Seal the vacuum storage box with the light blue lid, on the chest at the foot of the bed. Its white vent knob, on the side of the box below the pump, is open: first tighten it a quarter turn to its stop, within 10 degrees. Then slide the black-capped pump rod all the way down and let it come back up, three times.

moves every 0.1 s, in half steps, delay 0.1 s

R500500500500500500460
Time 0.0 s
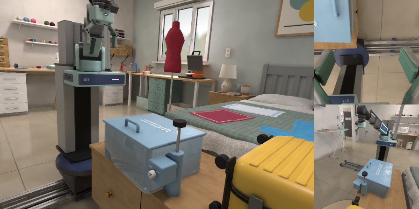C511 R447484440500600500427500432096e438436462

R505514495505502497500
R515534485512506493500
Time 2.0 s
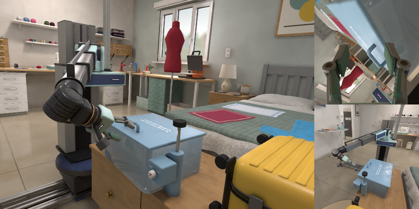C511 R477557407558548566431572508056e438521394

R544602454539520478500
R544600454539520478500
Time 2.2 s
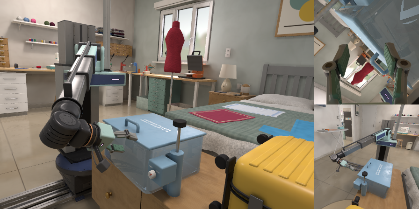C511 R480566403564536568437574521056e438535389

R545598457539520480500
R547596457541520480500
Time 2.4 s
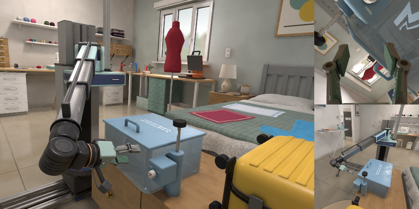C511 R484574399570524567443575533056e438549384

R544586462536518481500
R535570470529514485500
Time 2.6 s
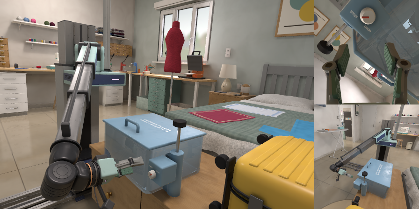C511 R488582395575512565449574545056e439563381

R522546481519510491500
R511524491
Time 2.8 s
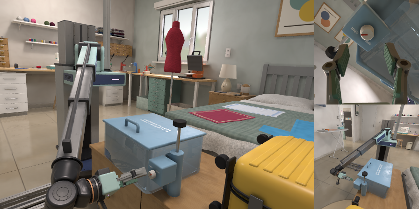C511 R491588393578503563454572553056e441574379

R505508497505502497500
hold
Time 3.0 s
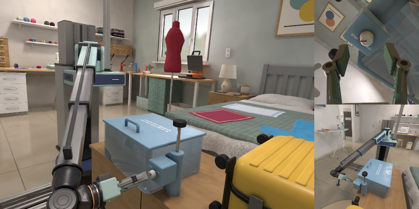C511 R492590392579500562456571555056e441579379

hold
hold
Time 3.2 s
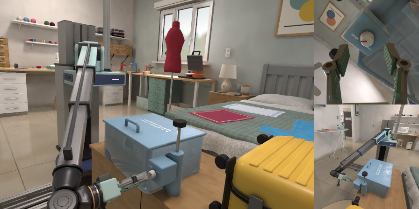C511 R492590392579500562456571556056e442580379

R518500518
R535498531
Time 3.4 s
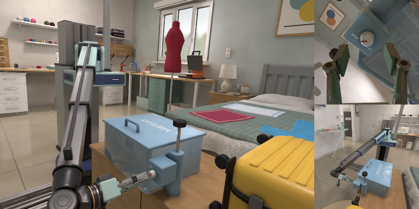C511 R492590392579499562456571556056e442580379

R545498540
R540498534500498500491
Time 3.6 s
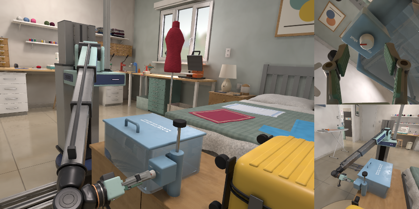C511 R495590395578500562456571556056e444579381

R530500525
R519500514
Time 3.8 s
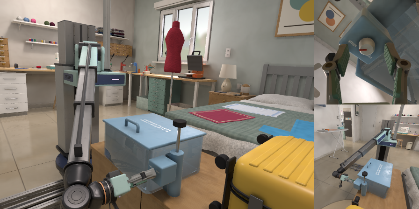C511 R499590398578500562456571555055e447579384

R509500507
R503500503
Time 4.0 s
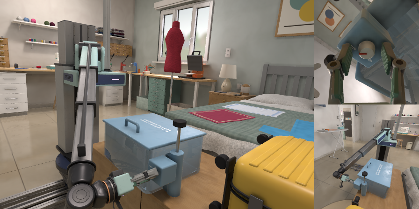C511 R500590399578500563456571555047e449579385

R501500502500500500460
R500500500500500500460
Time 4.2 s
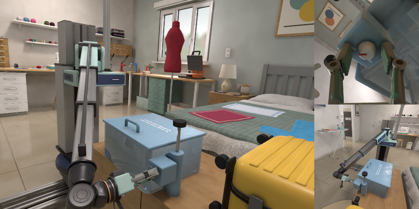C511 R500590399578500563456571555044e449579385

R500500500500500500464
hold
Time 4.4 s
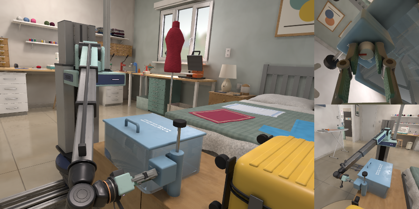C511 R500590399578500563456571555026e449579385

R500500500496500499500
R500500500480500484500
R500500500457500467500
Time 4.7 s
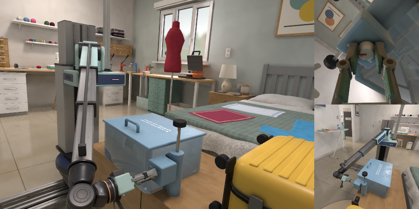C511 R500590399578500563456571555026e449579385

R500500500430500445500
R500500500412500429500
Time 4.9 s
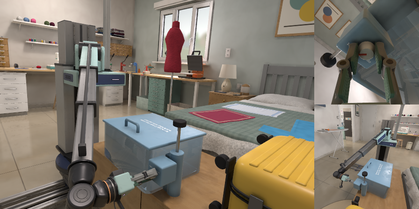C511 R500590399578500563461579548026e449579385

R500500500400500420500
R500500500395500416500
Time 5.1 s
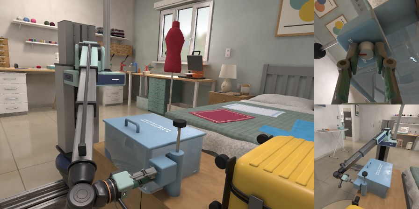C511 R500590399578500563478593528026e449579385

R500500500395500416500
R500500500397500417500
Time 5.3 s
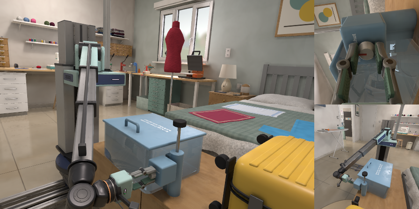C511 R500590399578500563501600499026e449579385

R500500500409500426500
R500500500424500439500
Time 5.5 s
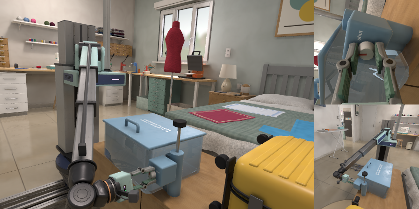C511 R500590399578500563524592470026e449579385

R500500500451500459500
hold
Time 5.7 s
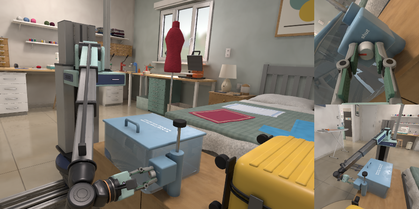C511 R500590399578500563541576449026e449579385

hold
hold
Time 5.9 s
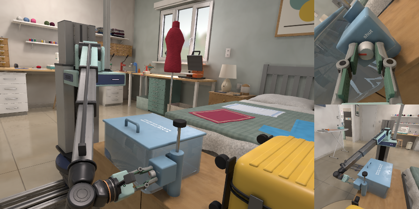C511 R500590399578500563546568443026e449579385

hold
R500500500495500496530
hold
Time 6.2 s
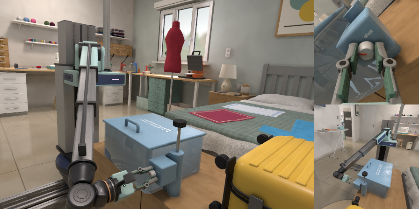C511 R500590399578500563546567442026e449579385

hold
hold
